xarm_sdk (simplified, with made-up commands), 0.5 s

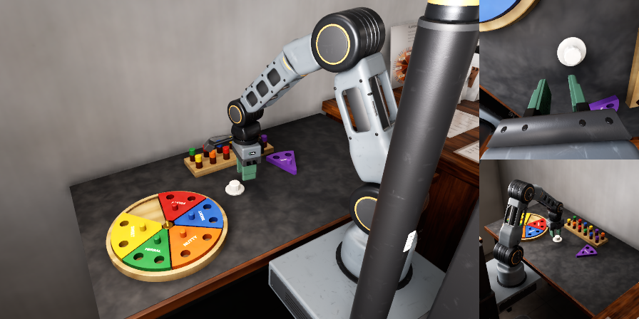R 447 92 79, 0 1 -100, 98 -19 0, 33. Base. Camera -251 493 621, 74 -41 -53, -50 -87 -3
arm.set_servo_cartesian([446.6, 92.1, 79.3, -179.9, -0.6, 79.1])
arm.set_gripper_position(296)
base.move(0.0, 0.0, 0.0)

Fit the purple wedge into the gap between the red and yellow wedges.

arm.set_servo_cartesian([478.1, -35.2, 79.0, -180.0, 0.1, 77.6])
base.move(0.2, 0.0, 0.0)
